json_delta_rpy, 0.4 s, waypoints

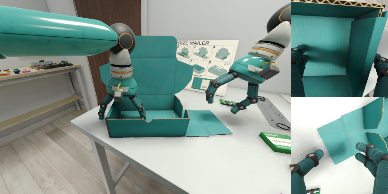R 481 -269 78, 2 35 -94, 34 88 33, 64, tips 0 -41 145, 12 40 146, -12 40 146. L 499 58 23, 1 7 -100, 4 100 7, 126, tips 0 73 145, 12 -72 147, -12 -72 147. Base. Head -3 27. Camera 198 -4 251, 89 -5 -45, -5 -100 0

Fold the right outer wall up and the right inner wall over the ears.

{"right": {"position": {"x": 1.5, "y": 5.0, "z": -31.9}, "rotation": {"roll": -2.9, "pitch": -5.1, "yaw": 16.9}, "grip": 0.51, "thumb": {"thumb_x": 0.0, "thumb_y": -0.3, "thumb_z": 0.0}, "index": {"index_x": 0.0, "index_y": 0.3, "index_z": 0.0}, "middle": {"middle_x": 0.0, "middle_y": 0.3, "middle_z": 0.0}}, "left": {"position": {"x": -1.7, "y": 0.9, "z": -15.3}, "rotation": {"roll": 4.0, "pitch": 0.5, "yaw": 0.5}, "grip": 0.99, "thumb": {"thumb_x": 0.0, "thumb_y": 0.4, "thumb_z": 0.5}, "index": {"index_x": 0.0, "index_y": 5.9, "index_z": 2.3}, "middle": {"middle_x": 0.0, "middle_y": -0.5, "middle_z": -0.2}}}
